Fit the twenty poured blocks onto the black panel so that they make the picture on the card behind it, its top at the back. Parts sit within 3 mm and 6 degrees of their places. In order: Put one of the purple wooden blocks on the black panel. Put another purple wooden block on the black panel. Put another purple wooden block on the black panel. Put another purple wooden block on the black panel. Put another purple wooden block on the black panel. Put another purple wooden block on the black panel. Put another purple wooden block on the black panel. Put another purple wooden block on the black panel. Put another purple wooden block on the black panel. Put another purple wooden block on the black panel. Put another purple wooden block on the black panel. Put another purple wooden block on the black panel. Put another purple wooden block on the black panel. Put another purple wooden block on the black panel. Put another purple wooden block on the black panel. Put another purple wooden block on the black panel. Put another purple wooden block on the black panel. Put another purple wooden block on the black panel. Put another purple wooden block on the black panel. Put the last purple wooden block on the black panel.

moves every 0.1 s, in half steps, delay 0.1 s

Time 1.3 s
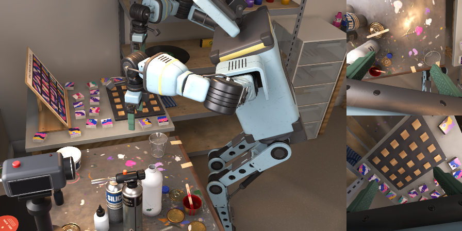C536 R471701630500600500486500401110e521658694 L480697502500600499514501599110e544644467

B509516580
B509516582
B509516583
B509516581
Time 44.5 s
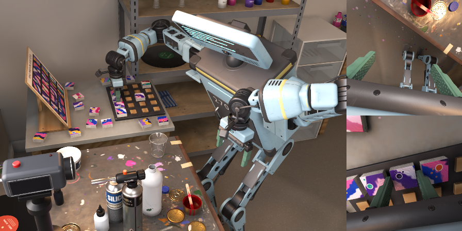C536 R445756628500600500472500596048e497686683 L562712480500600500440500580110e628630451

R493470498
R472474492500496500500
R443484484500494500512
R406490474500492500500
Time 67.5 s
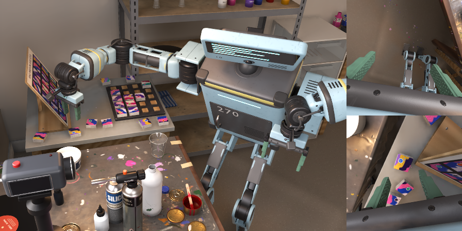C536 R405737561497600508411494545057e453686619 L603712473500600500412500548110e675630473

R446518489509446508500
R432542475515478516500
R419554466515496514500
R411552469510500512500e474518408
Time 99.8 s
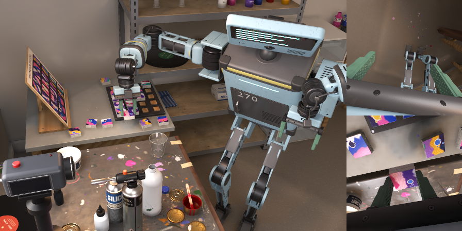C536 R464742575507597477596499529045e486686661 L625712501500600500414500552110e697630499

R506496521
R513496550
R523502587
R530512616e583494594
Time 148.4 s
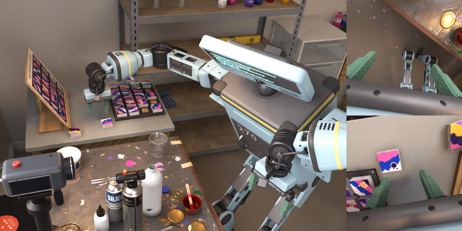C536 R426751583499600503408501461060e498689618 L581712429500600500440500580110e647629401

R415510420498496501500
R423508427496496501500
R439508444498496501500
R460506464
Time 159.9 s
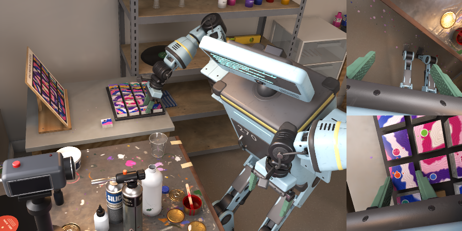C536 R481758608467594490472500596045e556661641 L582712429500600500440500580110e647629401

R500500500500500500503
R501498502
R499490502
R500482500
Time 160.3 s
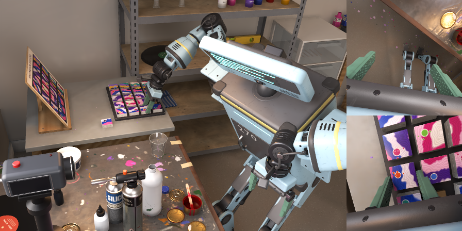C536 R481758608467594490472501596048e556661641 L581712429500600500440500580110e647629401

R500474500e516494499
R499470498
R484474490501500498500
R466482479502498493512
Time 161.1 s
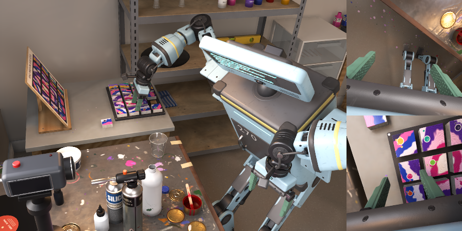C536 R467749599478597493470500596060e543663640 L581712429500600500440500580110e647629401

R408508445506498479500e378568464
R408510445507498481500
R416514451505498484500
R431516459506498486500
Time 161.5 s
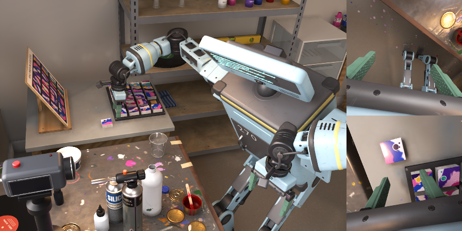C536 R445752586495600498468500595060e511681629 L581712429500600500440500580110e647629401

R454512472503500491500
R474506483503500495500
hold
hold
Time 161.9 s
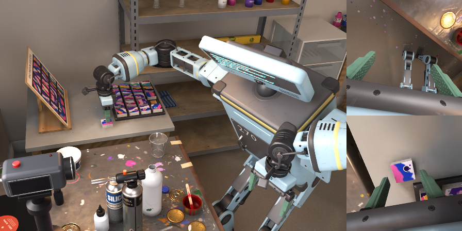C536 R438753581501600500468500595060e503687623 L581712429500600500440500580110e647629401

hold
hold
R500518500
R501532498
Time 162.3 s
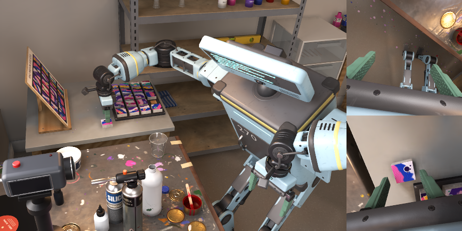C536 R438755582500600500468500595060e503687623 L582712429500600500440500580110e647629401

R501538498
R500534500500500500473
R498520501
R500506500
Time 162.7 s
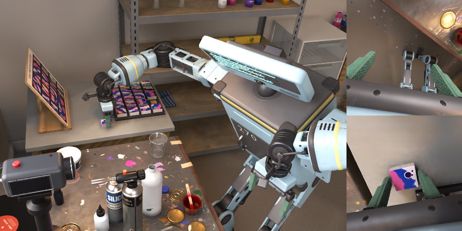C536 R438761581500600500468500595046e502689622 L581712429500600500440500580110e647629401

hold
R500496500
R500476500
R502454501500498500500
R516456512500486500500
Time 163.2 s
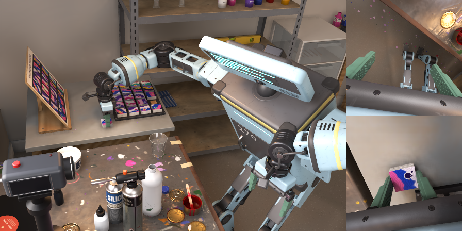C536 R438758581500600500468500595045e503688622 L581712429500600500440500580110e647629401

R534468527500472500500
R559482549500452500500
R579488568500434500500e579438551
R591492577499424498500e591438550
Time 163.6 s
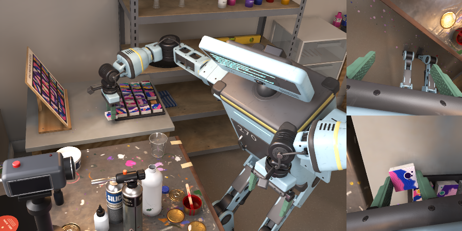C536 R447752589500600500443499582045e514678631 L581712429500600500440500580110e647629401

R592492576499422498500
R592494574501424498500
R590498575501424498500
R591502577501422498500e596462521
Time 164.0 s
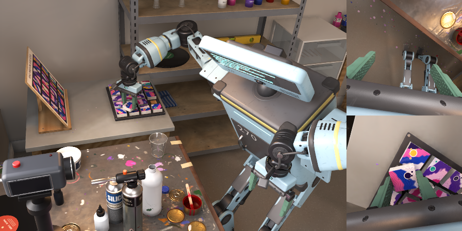C536 R467750606500600500408500539045e534665638 L581712429500600500440500580110e647629401

R590504575499424498500e597474516
R581506567499432498500e586480509
R568506557502442499500e572484503
R545504538502460499500
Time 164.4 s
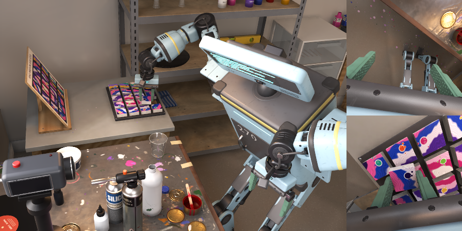C536 R485751621500600500401500487045e553660640 L582712429500600500440500580110e647629401

R525502521499476498500
R509502510
hold
R500500500
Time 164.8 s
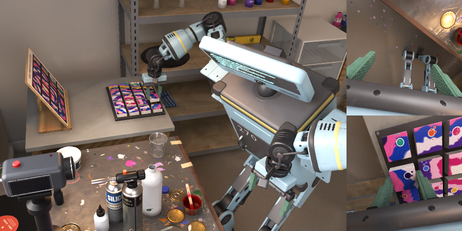C536 R490752625500600499404500472045e557660640 L581712429500600500440500580110e647630401

hold
R500502500
R501510502
R501520502
R499522502
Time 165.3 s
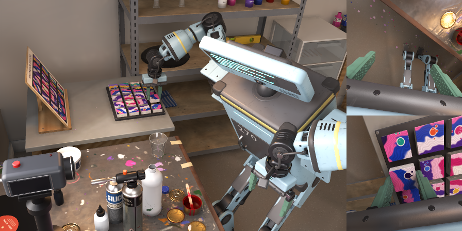C536 R490754626500600499404500472045e556660641 L581712429500600500440500580110e647629401

R499520502
R500516500
R499514498
R500510500
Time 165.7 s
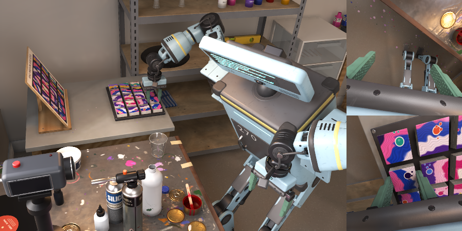C536 R490758626500600499404500472045e554661641 L581712429500600500440500580110e647629401

R500504500
hold
hold
R500500500500500500500
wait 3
R500500500500500500510
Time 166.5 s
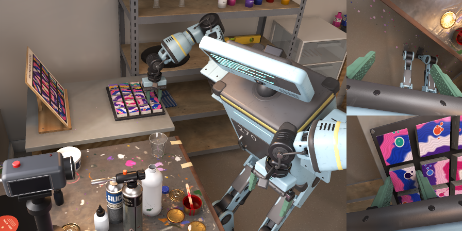C536 R490758626500600499404500472045e554661641 L581712429500600500440500580110e647629401

R500500500500500500503
R498498501
R498492501
R500482500
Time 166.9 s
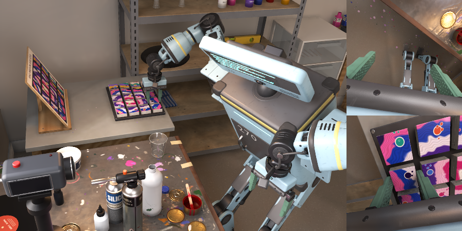C536 R490758626500600499404500472048e554661641 L581712429500600500440500580110e647629401

R502472499
R504464493
R506458477
R509448455500502500532e519482494
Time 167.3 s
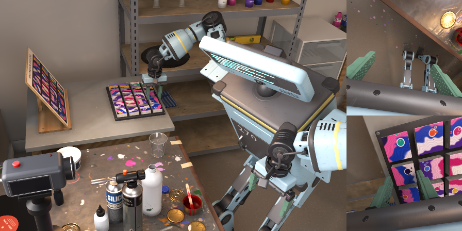C536 R491750624500600499404500472048e557658640 L581712429500600500440500580110e647629401

R514430424e519478492
R519418404e515472489
R521420397e505474488
R522428401e495480491
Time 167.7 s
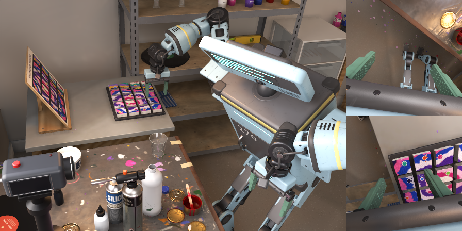C536 R495734605500600500404500473080e560652638 L582712429500600500440500580110e647630401

R519440413500500500500e488486493
R514456431
R509474453
R505488475
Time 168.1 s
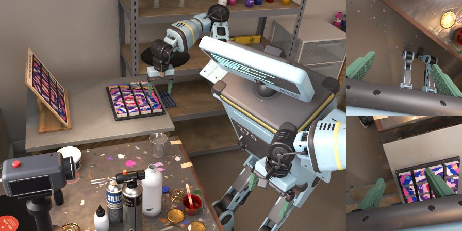C536 R498723591499600500404500473080e558650637 L581712429500600500440500580110e647629401

R503496491
hold
hold
hold
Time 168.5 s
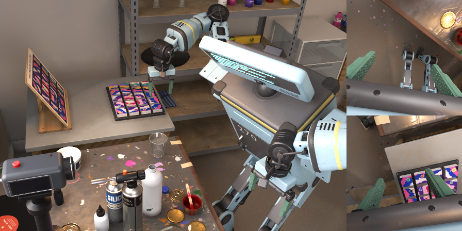C536 R499723589500600500404500473080e558649636 L581712429500600500440500580110e647629401

hold
hold
hold
hold
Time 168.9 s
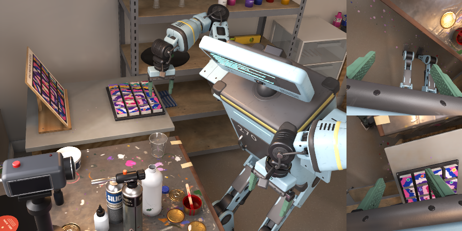C536 R499723589500600500404500473080e558650636 L581712429500600500440500580110e647629401

hold
hold
hold
hold
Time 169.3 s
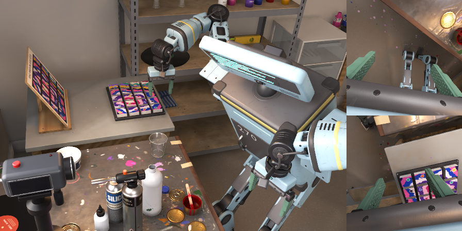C536 R499723589500600500404500473080e558650636 L581712429500600500440500580110e647629401

done
